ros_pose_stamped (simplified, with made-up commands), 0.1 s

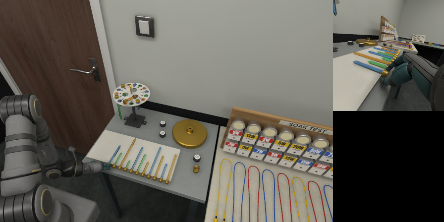R 373 -1 16, 64 -20 -74, 0 -97 26, 10, tips 13 24 105, 13 57 106, 6 36 62. Base. Camera -36 -402 847, 69 21 -69, 30 -95 1
pose: {position: {x: 0.3730, y: -0.0010, z: 0.0159}, orientation: {x: 0.932, y: 0.044, z: 0.339, w: 0.123}}
gripper: {position: 0.0104}
thumb: {thumb_x: 0.0133, thumb_y: 0.0237, thumb_z: 0.1046}
index: {index_x: 0.0125, index_y: 0.0569, index_z: 0.1055}
middle: {middle_x: 0.0057, middle_y: 0.0365, middle_z: 0.0623}
base: {forward: 0.0000, left: 0.0000, turn_left: 0.000}

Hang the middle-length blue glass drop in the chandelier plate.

pose: {position: {x: 0.3734, y: -0.0010, z: 0.0149}, orientation: {x: 0.932, y: 0.044, z: 0.339, w: 0.124}}
gripper: {position: 0.0056}
thumb: {thumb_x: 0.0122, thumb_y: 0.0282, thumb_z: 0.1046}
index: {index_x: 0.0125, index_y: 0.0569, index_z: 0.1054}
middle: {middle_x: 0.0056, middle_y: 0.0365, middle_z: 0.0624}
